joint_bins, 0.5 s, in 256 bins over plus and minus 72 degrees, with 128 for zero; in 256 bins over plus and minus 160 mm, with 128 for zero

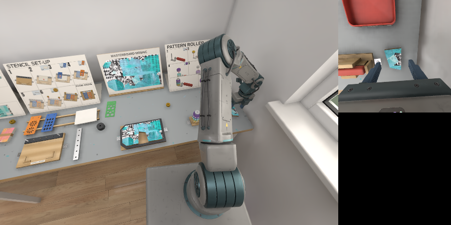R joints 3 59 -47 98 56 49 95, 493 -311 854, 0 0 -100, 15 -99 0, 70. Torso joints 563. Base. Camera -5 143 1564, 58 -6 -82, -10 -99 0

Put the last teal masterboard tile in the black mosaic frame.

130 131 132 128 131 123 122 95 128 128 128 128
